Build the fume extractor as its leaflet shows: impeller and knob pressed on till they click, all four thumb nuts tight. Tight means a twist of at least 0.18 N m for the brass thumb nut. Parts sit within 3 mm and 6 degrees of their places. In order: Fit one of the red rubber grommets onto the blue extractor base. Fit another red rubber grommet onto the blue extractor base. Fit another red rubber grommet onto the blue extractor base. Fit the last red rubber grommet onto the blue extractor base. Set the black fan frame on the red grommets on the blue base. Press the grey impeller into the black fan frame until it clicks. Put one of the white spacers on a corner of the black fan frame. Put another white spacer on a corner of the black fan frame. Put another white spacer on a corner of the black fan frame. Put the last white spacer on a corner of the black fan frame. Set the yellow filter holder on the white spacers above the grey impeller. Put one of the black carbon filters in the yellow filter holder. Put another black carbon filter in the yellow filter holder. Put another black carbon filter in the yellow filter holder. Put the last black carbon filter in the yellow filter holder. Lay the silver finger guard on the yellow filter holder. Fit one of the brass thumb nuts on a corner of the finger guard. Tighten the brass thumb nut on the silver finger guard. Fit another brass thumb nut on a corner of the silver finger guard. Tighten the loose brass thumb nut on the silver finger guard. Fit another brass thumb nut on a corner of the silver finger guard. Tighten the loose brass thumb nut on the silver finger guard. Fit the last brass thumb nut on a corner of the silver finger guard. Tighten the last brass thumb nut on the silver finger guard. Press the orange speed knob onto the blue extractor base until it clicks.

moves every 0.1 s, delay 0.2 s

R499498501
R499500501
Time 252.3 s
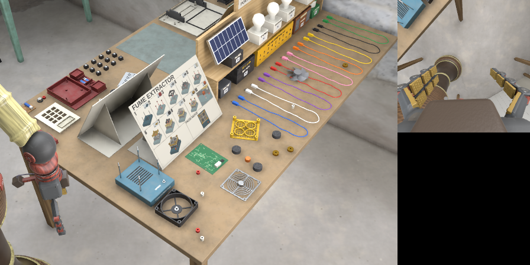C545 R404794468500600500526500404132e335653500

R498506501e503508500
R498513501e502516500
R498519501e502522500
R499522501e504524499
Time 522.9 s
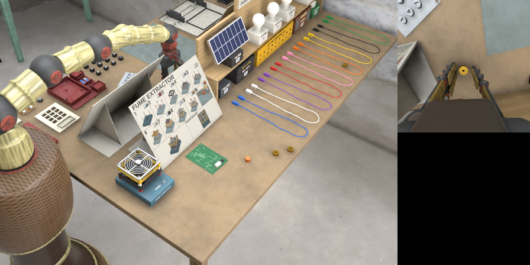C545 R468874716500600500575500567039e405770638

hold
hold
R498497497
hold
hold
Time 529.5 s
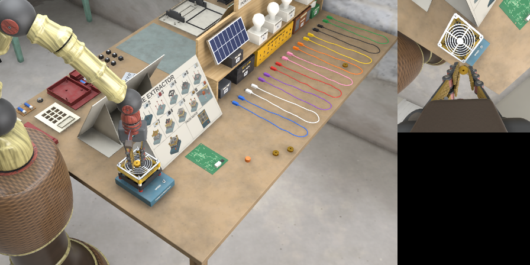C545 R448829551500600499600500501022e375683551

hold
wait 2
R499499500
R499499501
hold
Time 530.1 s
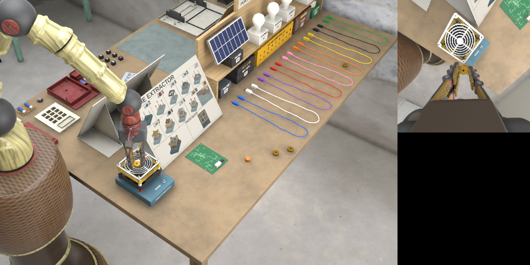C545 R448829551500600499600500501022e376684552

hold
R498499500
hold
hold
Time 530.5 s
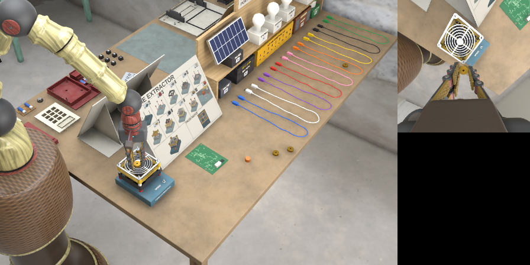C545 R448830551500600499600500501022e376684552

R499504500
R499511500501500500500
R498516500
R498517499
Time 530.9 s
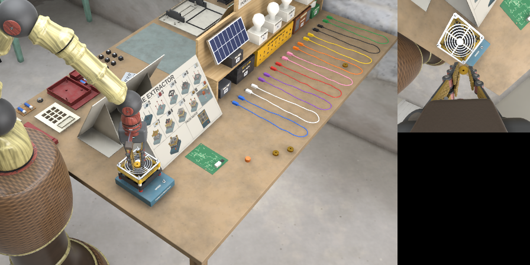C545 R448831551500600500600500501022e377684552

R498517499
R499515500
R499511500
R498508500
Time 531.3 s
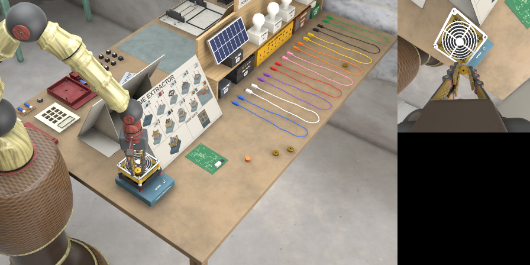C545 R448839551500600500600500501022e382688551

R498506499
R498504499
R498502500
hold
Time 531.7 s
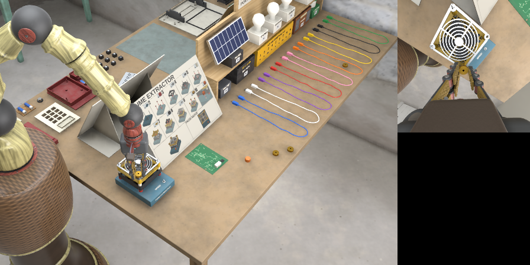C545 R448844551500600500600500501022e385690551

hold
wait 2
R499501500
R499503500500504500500
R499502500500523500500
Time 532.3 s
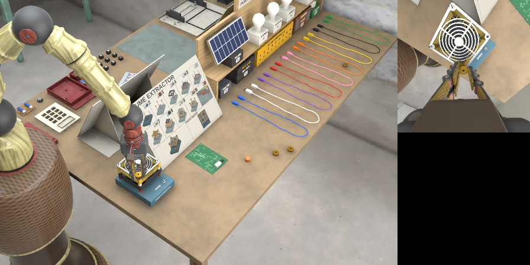C545 R448844551500600500600500501022e386691551

R498500500500543500500
R498500500500553500500
R498500500500555500500
R499500500500555500500
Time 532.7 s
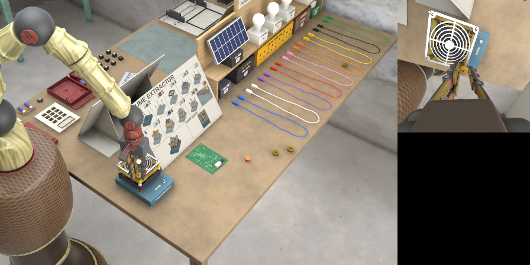C545 R448845551500600500591500459022e387691551

R499500500500555500500
R499500500500555500500
R499500500500555500500
R499500501500555499500
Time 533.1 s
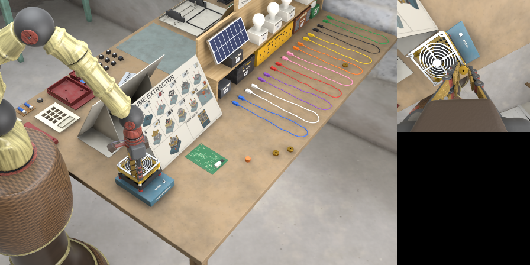C545 R448846551500600500532500405022e387691551

R499500501500555499500
R499500500500555500500
R499500500500555500500
R500500500500555499500
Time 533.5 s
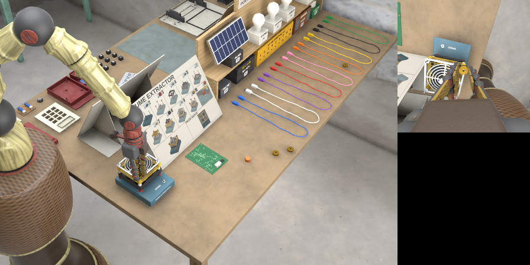C545 R447846551500600500452500412022e387691551

R500499500500556499500
R500499500500556499500
R500499500500555499500
R500499500500555499500
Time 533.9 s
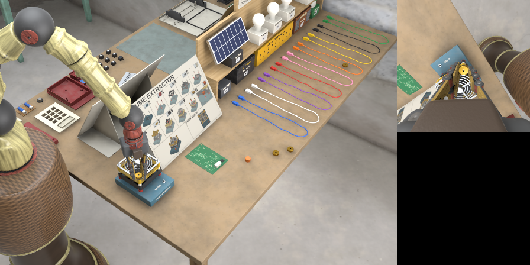C545 R447846551500600500406500466022e387691551

R500499500500555499500
R500499500500555499500
R500499499500555500500
R499499499500555500500
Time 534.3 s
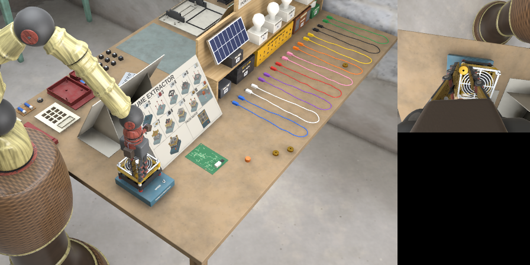C545 R447846551500600500416500555022e387691551

R499499499500551499500
R499499499500532499500
R499499499500512500500
hold
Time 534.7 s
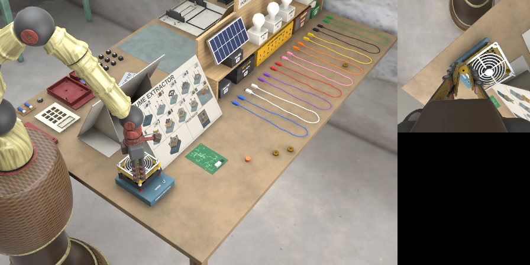C545 R448846551500600500471500596022e387691551

hold
R499499499500499500510
hold
hold
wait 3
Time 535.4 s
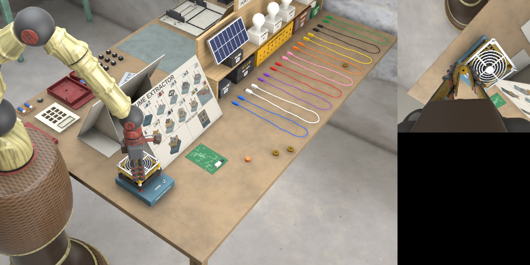C545 R448846551500600500482499598022e387691551

R499498500500496500500
R498498500500477499500
R499498500500456499500
R499498500500446500500
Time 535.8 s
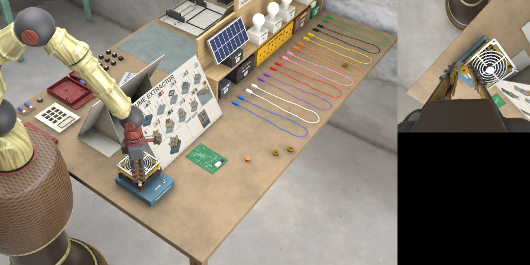C545 R448846551500600500479499598032e387691551

R499499500500444500500
R498499500500444500500
R498498500500445500500
R499498500500445500500
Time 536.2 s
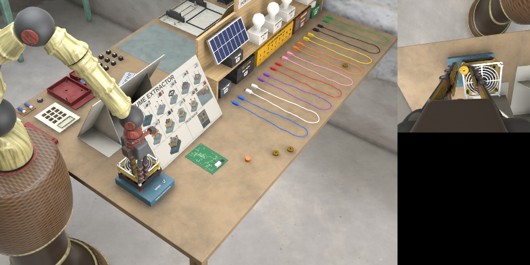C545 R448846551500600500419500558032e387691551

R499498499500444500500
R499498499500444500500
R499498500500445500500
R498499500500445500500
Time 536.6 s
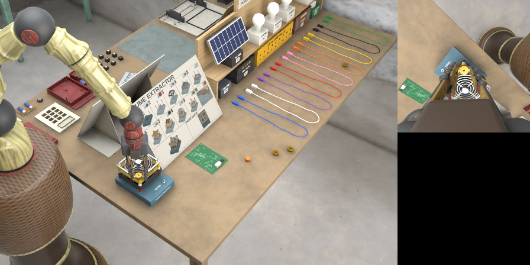C545 R448846551500600500402500479032e387691551

R498499500500444500500
R499498499500444500500
R499498499500445500500
R499498500500445500500
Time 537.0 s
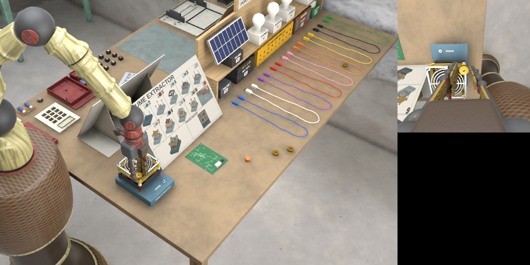C545 R448846551500600500451500413032e387691551

R498498500500444500500
R499498500500444500500
R499498500500445500500
R499499500500445500500
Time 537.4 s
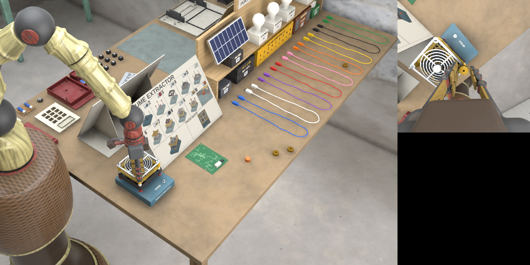C545 R448846551500600500531500405032e387691551

R498499499500444500500
R498498499500444500500
R499498500500445500500
R499498500500445500500
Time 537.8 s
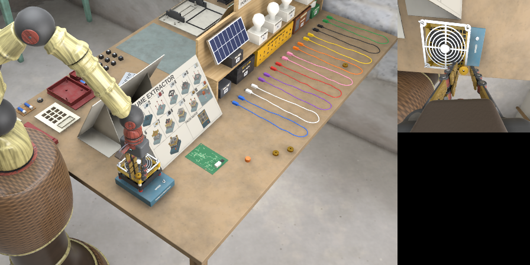C545 R448846551500600500587500450032e387691551

R499498500500444500500
R499498500501444500500
R498498500501445500487
R498498499500445500500
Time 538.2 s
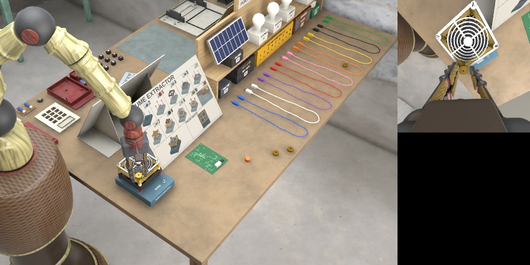C545 R448846551500600500595500531032e387691551

R499498499500448499500
R499498500500467499500e498503501
hold
hold
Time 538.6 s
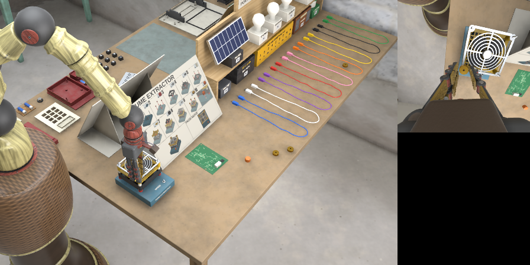C545 R448845551500600500541500591030e387691551

R499499500500500500490
R499499499500500500490
R499499499500500500490
hold
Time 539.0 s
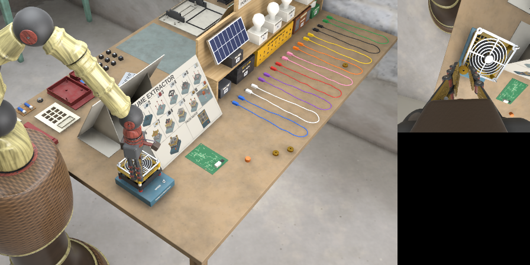C545 R448845551500600500523500597023e386691551

R499499500500504500500
R499499500500524500500
R499499499500544500500
R499499500500554500500
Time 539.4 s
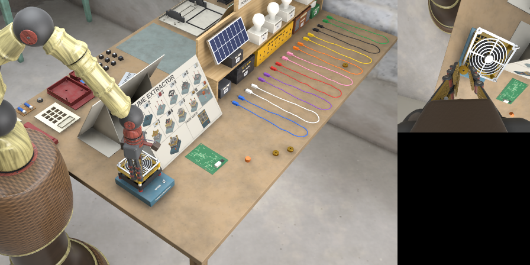C545 R448845551500600500525500597022e386692551

R499499500500556500500
R499499500500556500500
R499499500500555500500
R499499500500555500500
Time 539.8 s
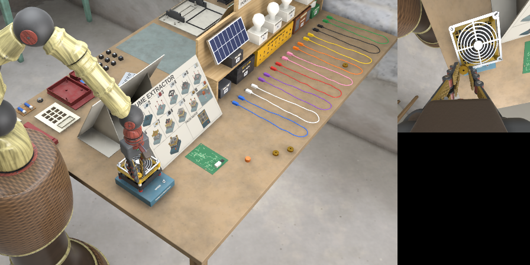C545 R448845551500600500578500563022e386692551

R499499500500556500500
R499498500500556500500
R499498500500556500500
R499498500500556500500
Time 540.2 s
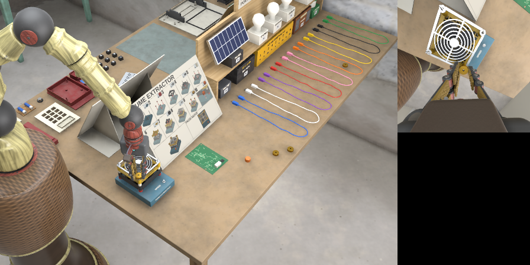C545 R448845551500600500597500475022e386692551

R499498500500555499500
R499498500500555499500
R499498500500556499500
R499498500500556500500
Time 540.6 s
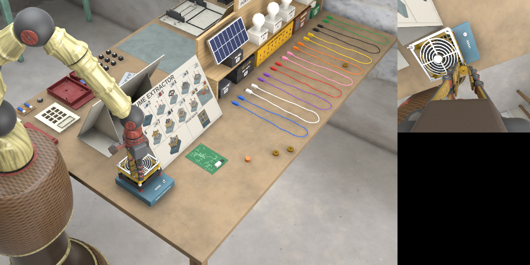C545 R448846551499600500555500416022e386692551

R499498500500556500500
R499498500500556499500
R499498500500555499500
R499498500500555499500
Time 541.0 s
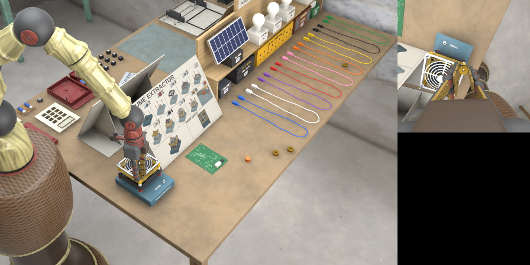C545 R448846551499600500475500403022e387692551

R499498500500556500500
R500498500500556500500
R500498500500556499500
R500498500500556499500
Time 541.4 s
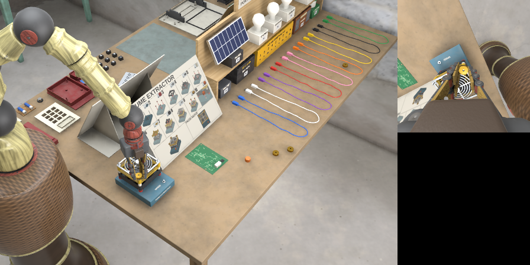C545 R447846551500600500407500464022e386692551

R500498500500556499500
R500498500500555499500
R500498500500555499510
R499498500500556499506
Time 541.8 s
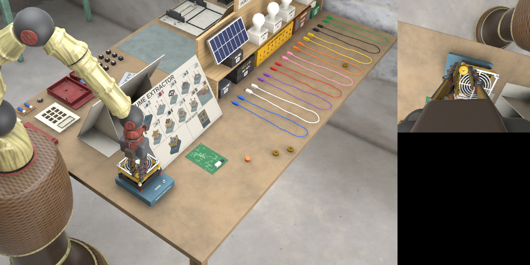C545 R447846551500600500407500535022e387692551

R499498500500552499509
R499498499500533500500
hold
hold
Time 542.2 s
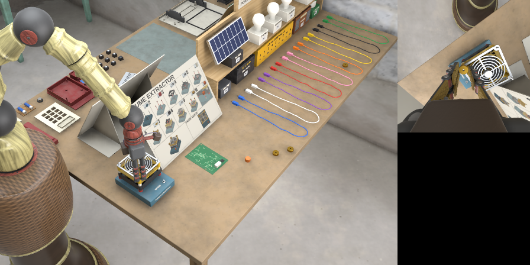C545 R448846551500600500463500593025e386691551

hold
hold
hold
hold
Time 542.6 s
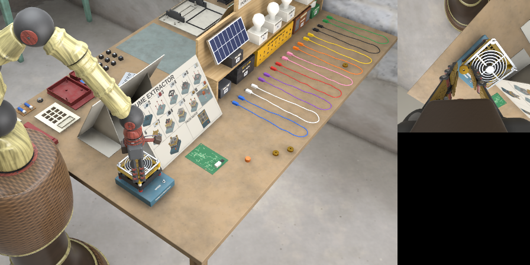C545 R448846551500600500482499598032e386692551

hold
R499498500500477500500
R499498500500454500500
R499499500500445499500
R498499500500444499500
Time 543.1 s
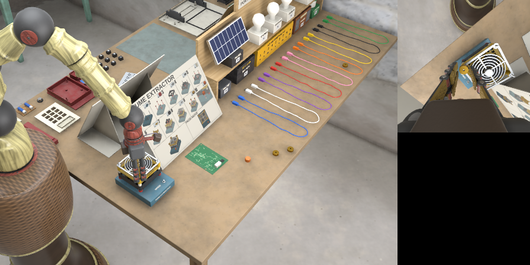C545 R448845551500600500459500591032e386692551

R498498500500445500500
R499498500500445500500
R499499499500444500500
R499499499500444500500
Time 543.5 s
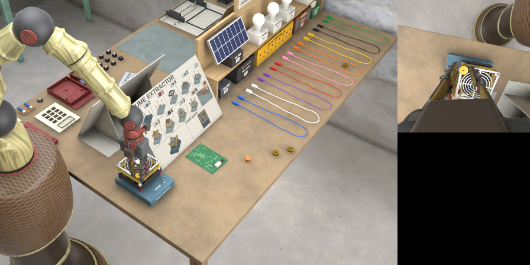C545 R447846551500600500409500541032e386691551

R499498500500445500500
R499498500500445500500
R498498500500444500500
R498499499500444500500
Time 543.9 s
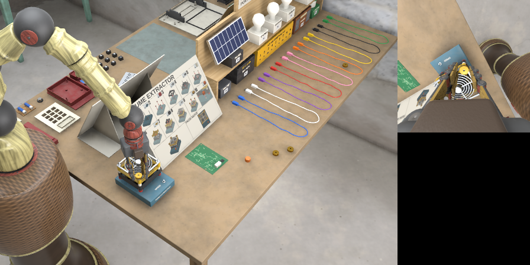C545 R448846551500600500413500450032e386692551

R499499499500445500500
R499499500500445500500
R499498500500444500500
R499498500500444500500
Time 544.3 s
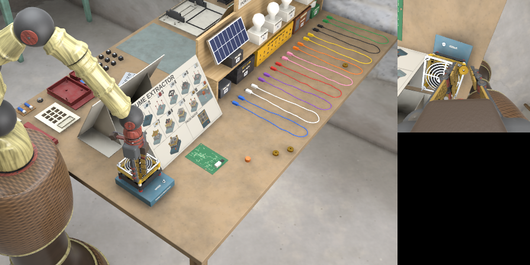C545 R448846551500600500479500402032e386692551

R499498500500445500500
R498499500500445500500
R498499499500444500500
R498499499500444500500
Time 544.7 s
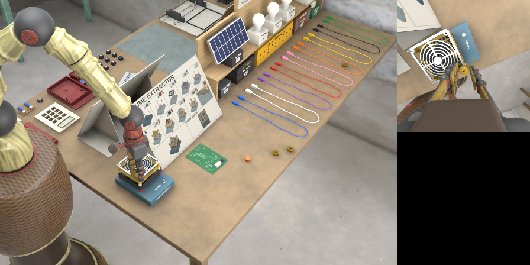C545 R448846551500600500558500419032e387692551

R499498500500445500500
R499498500500445500500
R499498500500444500500
R499499500500444500500
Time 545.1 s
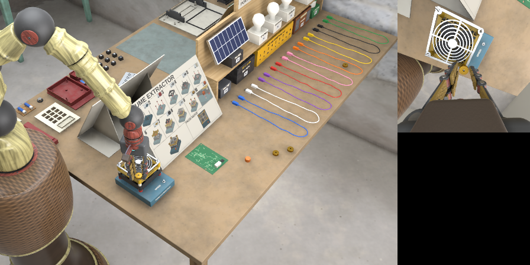C545 R448846551500600500598500479032e387692551

R499499500501445500500
R498498500501445500487
R498498499500445499500
R498498499500448499500
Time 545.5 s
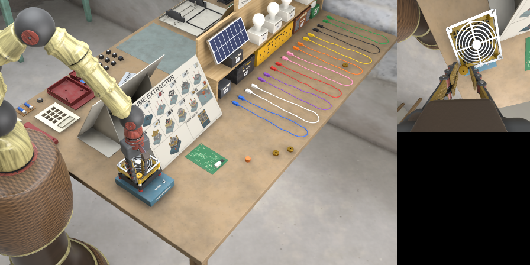C545 R448846551499600500581500558032e387692551

R499499500500467500500
hold
hold
R499498500500500500486
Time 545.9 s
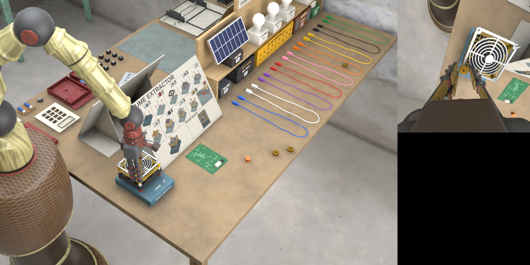C545 R448846551500600500525500597029e387692551

hold
hold
hold
R499498500500504499500
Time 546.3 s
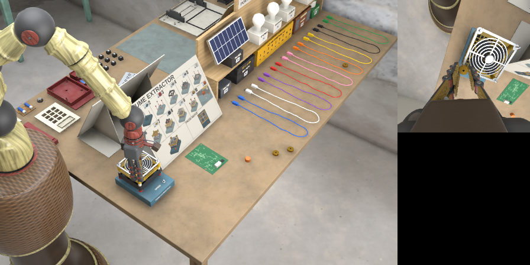C545 R448846551500600500523500597023e387692551

R499498500500523499500
R499498500500544500500
R499498500500554500500
R499498500500556500500
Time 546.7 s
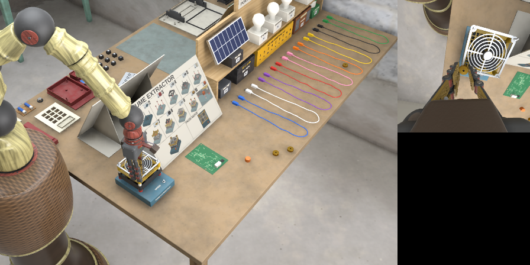C545 R448846551500600500537500593023e387692551

R499498500500556500500
R499498500500556499500
R499498500500555499500
R499498500500555500500
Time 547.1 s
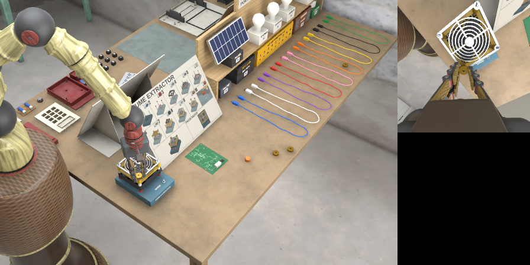C545 R448846551500600500597500525022e387692551

R499498500501556500500
R499498500501556499500
R499498500500556500500
R499497500500556500500
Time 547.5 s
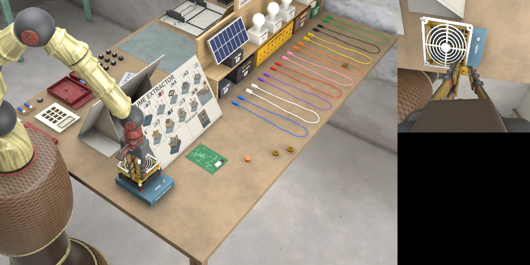C545 R448846551500600500584500445022e387692551

R499497500500555500500
R499497500500555499500
R499497500500556499500
R499497500500556499500
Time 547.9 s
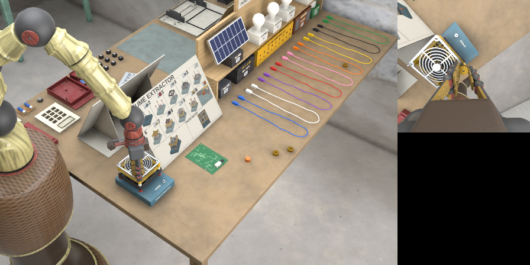C545 R448846551499600500526500403022e387692551

R499497500500556500500
R499497500500556500500
R499497500500556499500
R499497500500556499500
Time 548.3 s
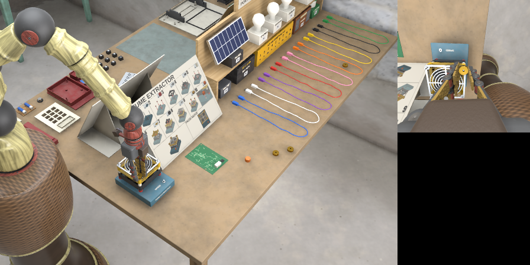C545 R447846551500600500445500416022e387692551

R499497500500555500500
R500497500500555500500
R500497500500556500500
R500497500500556499500
